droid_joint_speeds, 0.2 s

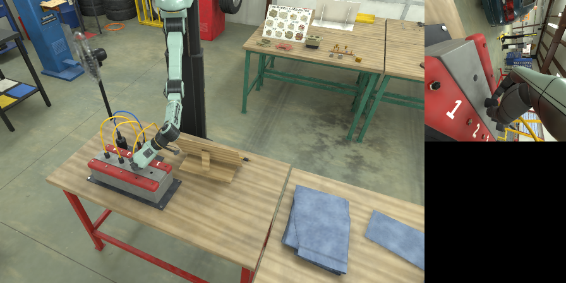R joints -7 52 42 -54 -79 17, 816 -103 147, -29 -66 -69, 92 -38 -2, 10, tips 20 34 149, 21 71 150, 8 54 75, -14 52 67. Torso joints 669. Base. Camera 1749 381 1186, -73 -8 -67, -9 100 -2

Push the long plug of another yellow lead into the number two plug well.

[0.00, 0.02, -0.05, 0.00, 0.02, 0.02, 0.91, 0.000, -0.050, 0.013, -0.008, 0.053, 0.015, 0.000, 0.000, 0.000, 0.000, 0.000, 0.000, 0.000, 0.000, 0.000, 0.00]
